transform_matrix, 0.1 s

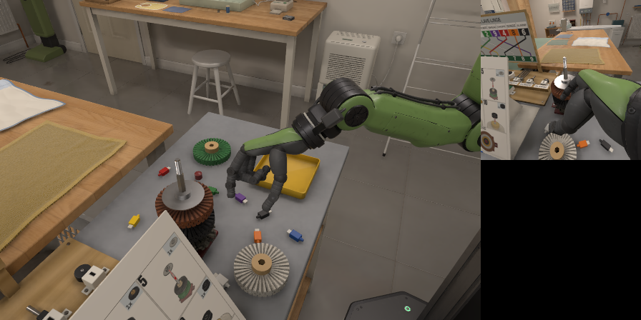R 511 -138 186, 40 46 -79, 78 -63 2, 34, tips 16 13 124, 15 80 126, 7 43 74, -10 40 66. Camera 604 251 594, -15 -76 -63, -98 21 -1
matrix: 0.484 0.778 0.399 0.511 0.625 -0.627 0.464 -0.138 0.612 0.025 -0.791 0.186; gripper: 0.034; thumb: 0.016 0.013 0.124; index: 0.015 0.080 0.126; middle: 0.007 0.043 0.074; ring: -0.010 0.040 0.066

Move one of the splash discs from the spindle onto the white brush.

matrix: 0.537 0.721 0.438 0.537 0.580 -0.693 0.428 -0.179 0.612 0.025 -0.790 0.206; thumb: 0.015 0.013 0.124; index: 0.015 0.081 0.126; ring: -0.010 0.040 0.065
